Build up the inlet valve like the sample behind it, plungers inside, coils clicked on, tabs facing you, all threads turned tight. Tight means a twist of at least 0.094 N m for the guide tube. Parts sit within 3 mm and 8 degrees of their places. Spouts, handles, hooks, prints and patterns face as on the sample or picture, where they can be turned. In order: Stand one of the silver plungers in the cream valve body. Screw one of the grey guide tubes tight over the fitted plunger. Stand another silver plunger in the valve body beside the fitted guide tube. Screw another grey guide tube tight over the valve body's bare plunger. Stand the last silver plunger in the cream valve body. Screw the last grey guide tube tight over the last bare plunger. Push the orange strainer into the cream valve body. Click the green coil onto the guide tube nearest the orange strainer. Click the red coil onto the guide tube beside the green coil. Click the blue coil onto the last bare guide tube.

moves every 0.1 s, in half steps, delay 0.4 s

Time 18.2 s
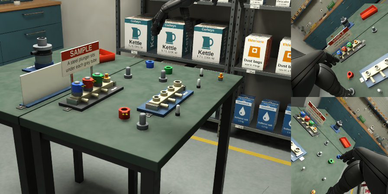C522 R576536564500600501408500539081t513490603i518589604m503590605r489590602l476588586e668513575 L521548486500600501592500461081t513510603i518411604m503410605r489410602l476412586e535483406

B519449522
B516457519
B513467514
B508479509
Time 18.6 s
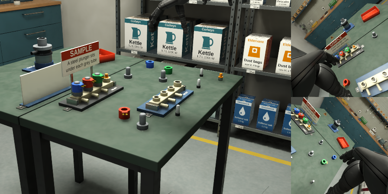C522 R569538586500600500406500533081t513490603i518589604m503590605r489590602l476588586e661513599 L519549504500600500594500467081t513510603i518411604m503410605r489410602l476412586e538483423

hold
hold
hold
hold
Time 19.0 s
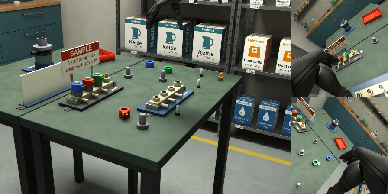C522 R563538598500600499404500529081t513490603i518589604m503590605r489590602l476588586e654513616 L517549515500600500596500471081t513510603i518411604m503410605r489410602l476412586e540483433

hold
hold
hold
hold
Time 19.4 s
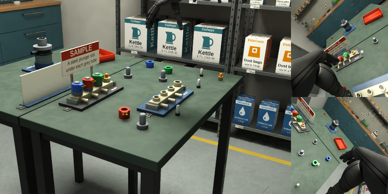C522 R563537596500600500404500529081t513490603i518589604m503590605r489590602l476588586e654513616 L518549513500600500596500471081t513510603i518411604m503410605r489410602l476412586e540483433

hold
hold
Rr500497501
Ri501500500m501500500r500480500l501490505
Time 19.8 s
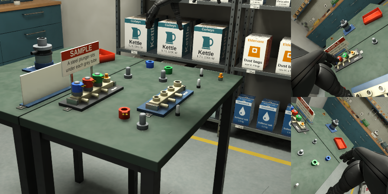C522 R563537598500600500404500529081t513490603i518589604m503590605r489590602l476588586e654513616 L518549514500600500596500471081t513510603i518411604m503410605r489410602l476412586e540483434

Ri502500500r501451484l504464503
Rm502500500r502449462l506447484
Rr502466456l505456462
Rr501489468l502480462
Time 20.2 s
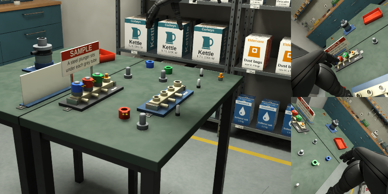C522 R563537597500600500404500529081t513490603i518589604m503590605r489585603l476586587e654513616 L518549514500600500596500471081t513510603i518411604m503410605r489410602l476412586e540483434

hold
Rr500500496l500501493
R502504497500496500500t500503501i500493501m500496500r500501498l501500497 L500500493
R502516494500488500500t500509501i500488501m500491500 L494500477
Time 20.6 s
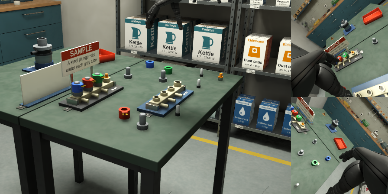C522 R563537597500600500404500529081t513490603i520589604m505590605r491533560l482532558e654513616 L518549514500600500596500471081t513510603i518411604m503410605r489410602l476412586e540483434

R501532491500476500500t500511501i500486501m500488500 L489500456
R501552488500466500500t500511500i500488500m500488500 L482498437
R500568486500458500500t500511500i500496500m500488500 L479498423
R501578484500454500500t500505500i500496500m500495500 L475498413e514508418
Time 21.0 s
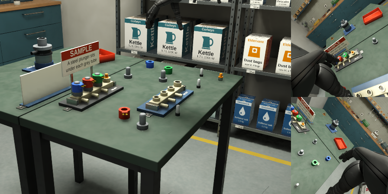C522 R563538597500600500404500527079t513492604i520582605m505586605r491534556l482533550e655514616 L517549513500600500596500471081t513510603i518411604m503410605r489410602l476412586e540483433

R500586483500452500500t500506500i500497500m500495500 L473500404
R500588483502450501500t500508500i500496500 L472500399
R501590481501450503500t500501500i500501500m500499500 L470500395
R501590481501452503500t500506500i500497500m500496500 L468500391
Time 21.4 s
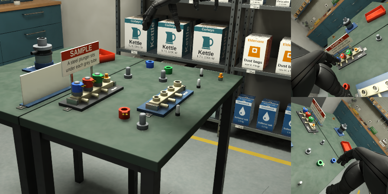C522 R563548596501600500400501507054t513506605i520572606m505572605r491534555l482532550e657518615 L514549503500600500596500471081t513510603i518411604m503410605r489410602l476412586e541485422

R501590481499452502500t500499500i501500500m500499500 L467498388e541526404
R501590484500452500500i500499500 L468500387e546528408
R501590484500452500500m500501500 L468500387
R501590484500452500500e458490508 L469500389e535526441
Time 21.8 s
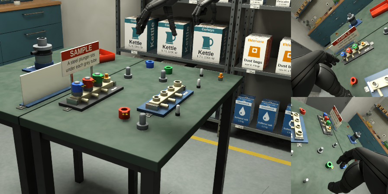C522 R563562593500600500402500480047t513510605i520570606m505570605r491534555l482532550e658520615 L509549487500600500596500471081t513510603i518411604m503410605r489410602l476412586e546488407

R500590483500452500500e453494509 L468500391e550538425
R500590483500450500500 L470498395e549546432
R500592483499448502500 L472500399e545560437
R500576486501450503500 L473500404e543550447
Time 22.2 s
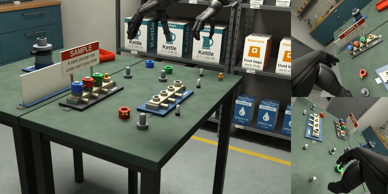C522 R563576591500600500410500456047t513510605i520569606m505569605r491534555l482532550e654518616 L504549470500600500596500471081t513510603i518411604m503410605r489410602l476412586e553493392

R501564488501452503500 L475500413
R501550491502456501500 L478498422
R502536494500462500500 L484498438
R502522497 L489498459
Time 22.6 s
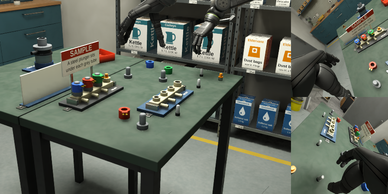C522 R562590589500600500425500433047t513510605i520569606m505569605r491534555l482532550e646518617 L499549454500600500596500471081t513510603i518411604m503410605r489410602l476412586e561501382

hold
hold
R503500499500498500500
hold
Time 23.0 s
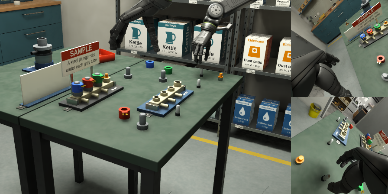C522 R562596588500600500441500419047t513510605i520569606m505569605r491534555l482532550e639519617 L496549443500600500596500471081t513510603i518411604m503410605r489410602l476412586e566505377

hold
R501498498
hold
hold
R503498499 L504498498
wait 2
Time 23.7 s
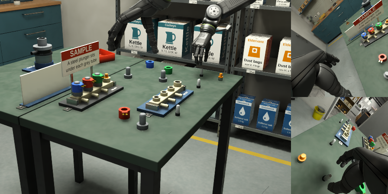C522 R562597587500600500443500418047t513510605i520569606m505569605r491534555l482532550e638519617 L496549442500600500596500471081t513510603i518411604m503410605r489410602l476412586e566505377

L503498499
R503498499
hold
L503498499
Rt500501500i500499500m500499500
R501510498t500507500i500493500m500493500
R504524498t500512500i500488500m500488500
R504540498t500512500i500488500m500488500
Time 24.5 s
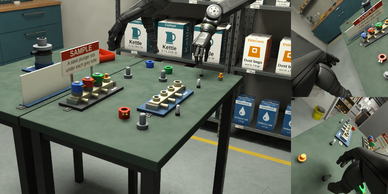C522 R562597588500600500443500418047t513510605i520569606m505569605r491534555l482532550e639519617 L496549442500600500596500471081t513510603i518411604m503410605r489410602l476412586e566505377

R503546499t500511500i500487500m500488500
R503542499t500511500i500493500m500489500
R503530499t500507500i500493500m500494500
R503516499m500496500
Rt500502499i500496499m500498499
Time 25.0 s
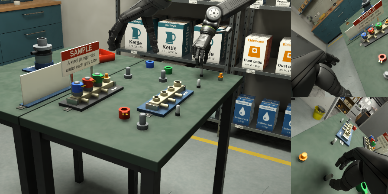C522 R563601587500600500443500418024t513521605i520557606m505558605r491534555l482532550e637520617 L496549442500600500596500471081t513510603i518411604m503410605r489410602l476412586e566505376

Rt500508497i499495498m500495498r500500499l500501499
Rt501513495i499493497m500492496r500500497l500500498
Rt501515495i499493498
Rt501513496i499493498m499493497l501500498
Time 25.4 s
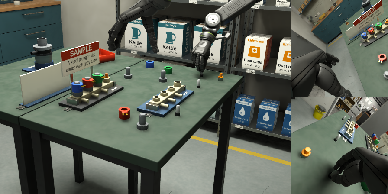C522 R563606587500600500443500418008t513528605i520549606m505549606r491534555l482532550e635522617 L496549442500600500596500471081t513510603i518411604m503410605r489410602l476412586e567505376

R501488496502496501500r500500498l501500498
R497474491502490501500r500500498
R484462470500482500500t501511496i499495498r500500498l500500498
R468458444500478500500t501509497m500494498r500500498l500500498
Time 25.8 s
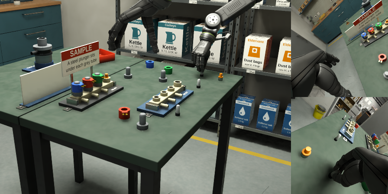C522 R563606587500600500443500418004t513531604i520547605m506548605r491534553l482533548e635522617 L496549442500600500596500471081t513510603i518411604m503410605r489410602l476412586e566505376

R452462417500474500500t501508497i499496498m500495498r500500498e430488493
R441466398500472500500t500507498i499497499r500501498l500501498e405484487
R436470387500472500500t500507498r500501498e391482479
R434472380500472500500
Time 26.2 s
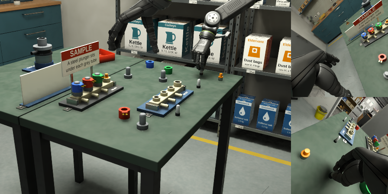C522 R561602585500600500448500415004t513531604i520547605m505548605r492534551l482533546e633521617 L496549442500600500596500471081t513510603i518411604m503410605r489410602l476412586e566505376

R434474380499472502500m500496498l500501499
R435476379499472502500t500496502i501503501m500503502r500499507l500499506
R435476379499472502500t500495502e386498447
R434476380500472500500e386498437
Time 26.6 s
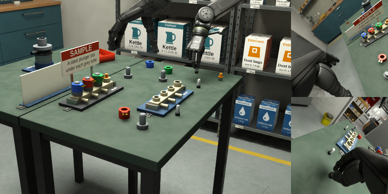C522 R552597570500600500461501408003t513531604i520547605m505547605r492534548l482534544e618518614 L496549442500600500596500471081t513510603i518411604m503410605r489410602l476412586e566505377

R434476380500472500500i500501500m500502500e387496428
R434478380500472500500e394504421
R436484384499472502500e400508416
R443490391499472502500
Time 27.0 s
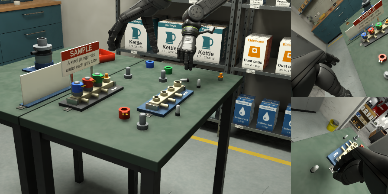C522 R542593551500600500476500403003t513532604i520547605m505547605r492533554l482533549e600518607 L496549442500600500596500471081t513510603i518411604m503410605r489410602l476412586e567505376

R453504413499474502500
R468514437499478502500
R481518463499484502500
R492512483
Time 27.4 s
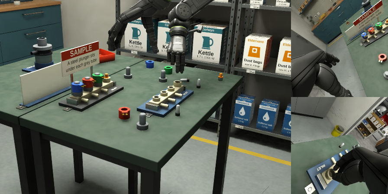C522 R531590532501600501491501400005t513531605i520548605m505548605r492534555l482533550e584518594 L496549442500600500596500471081t513510603i518411604m503410605r489410602l476412586e567505376

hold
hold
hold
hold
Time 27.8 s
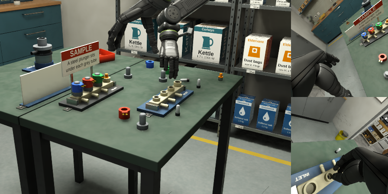C522 R525592522500600501503501400005t513531605i520548605m505548605r492534555l482533550e577522586 L496549442500600500596500471081t513510603i518411604m503410605r489410602l476412586e567505376

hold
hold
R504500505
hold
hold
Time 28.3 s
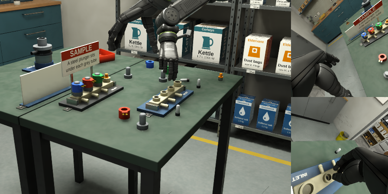C522 R525593522500600500504500400005t513531605i520548605m505548605r492534555l482533550e577522586 L496549442500600500596500471081t513510603i518411604m503410605r489410602l476412586e567505376

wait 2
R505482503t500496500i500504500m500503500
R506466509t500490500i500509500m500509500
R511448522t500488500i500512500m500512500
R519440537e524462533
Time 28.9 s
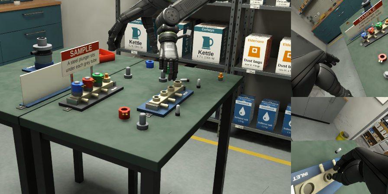C522 R525593522500600500504500400005t513531605i520548605m505548605r492534555l482533550e578522586 L496549442500600500596500471081t513510603i518411604m503410605r489410602l476412586e567505376

R526434554
R531432565
R531440562
R524452550
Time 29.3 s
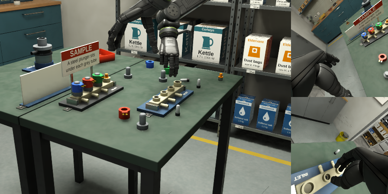C522 R526587525500600500504500400026t513520605i520559605m505559605r492534555l482533550e580519589 L496549442500600500596500471081t513510603i518411604m503410605r489410602l476412586e567505376

R518470531
hold
R506494506
hold
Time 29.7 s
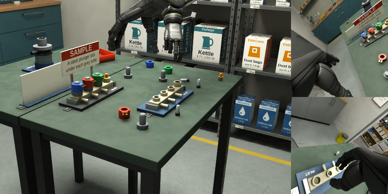C522 R530577534499600500503500400029t513518605i520560605m505561605r492534555l482533550e586513596 L496549442500600500596500471081t513510603i518411604m503410605r489410602l476412586e567505376

hold
hold
R509502508500510500500
R514502515500522500500
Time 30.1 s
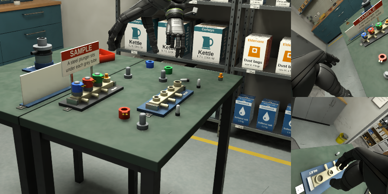C522 R531576536500600500504500400030t513518605i520560605m505561605r492534555l482533550e588513598 L496549442500600500596500471081t513510603i518411604m503410605r489410602l476412586e567505376

R521506522500534500500e535484526
R527506528500544500500
R532508534500548500500
R536508539500550500500
R540510541500550500500
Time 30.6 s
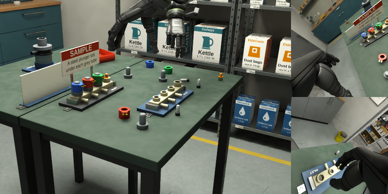C522 R533576537500600500495500400030t513518605i520560605m505561605r492534555l482533550e591512600 L496549442500600500596500471081t513510603i518411604m503410605r489410602l476412586e567505376

R541510542500550500500
R541512542500550500500
R543512544500550500500e565496532
R543512544497552501500e569502530
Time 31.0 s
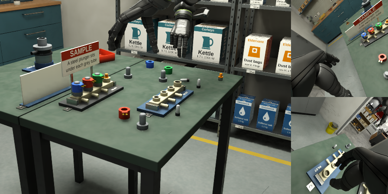C522 R537578543500600501469501405030t513518605i520560605m505561605r492534555l482533550e600509606 L496549442500600500596500471081t513510603i518411604m503410605r489410602l476412586e567506376

R543510544497552501500e574514530
R543512544500550500500e571522527
R541510542500550500500e571528524
R540512544500550500500e573532520
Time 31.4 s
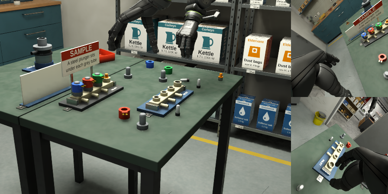C522 R544580550500600501444501417030t513518605i520560605m505561605r492534555l482533550e610507611 L496549442500600500596500471081t513510603i518411604m503410605r489410602l476412586e567505376

R540512544500552500500e571530517
R542512545500552500500e569524513
R540510544500552500500e570524511
R540510544500552500500e565520508
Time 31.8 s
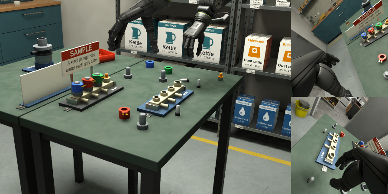C522 R550582557500600500424500435030t513518605i520560605m505561605r492534555l482533550e622511615 L496549442500600500596500471081t513510603i518411604m503410605r489410602l476412586e567505376

R540512544500552500500
R539510543500552500500
R536510539500550500500
R534508535500550500500
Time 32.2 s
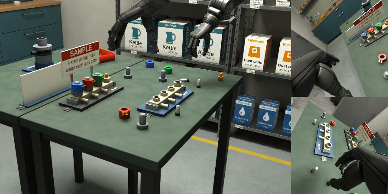C522 R556584564500600500409500459030t513518605i520560605m505561605r492534555l482533550e633515617 L496549442500600500596500471081t513510603i518411604m503410605r489410602l476412586e567505376

R529508532502550501500
R527506528502552501500
R523506523500550500500
R519504518500546500500
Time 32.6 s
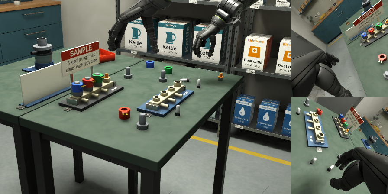C522 R561585571500600500401500486030t513518605i520560605m505561605r492534555l482533550e642518617 L496549442500600500596500471081t513510603i518411604m503410605r489410602l476412586e566505377

R515504513500540500500
R510502510500528500500
hold
hold
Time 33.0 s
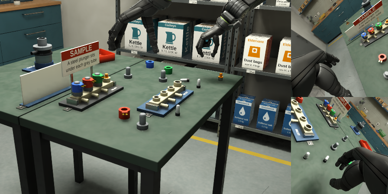C522 R565586575500600500401500513030t513518605i520560605m505561605r492534555l482533550e645519617 L496549442500600500596500471081t513510603i518411604m503410605r489410602l476412586e566505377

hold
hold
hold
hold
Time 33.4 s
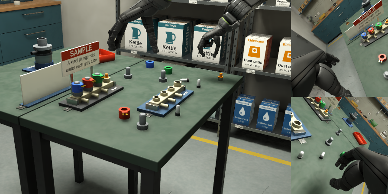C522 R566587576500600499403500525030t513518605i520560605m505561605r492534555l482533550e644519617 L496549442500600500596500471081t513510603i518411604m503410605r489410602l476412586e566505377

hold
R502500497
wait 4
Rt500497500i500505501m500497498
Rt500488501i498514502m499486489
Rt500478500i495523500m499477474
Rt500475499i494523498m500480466
Rt500481498i495515497m501489471
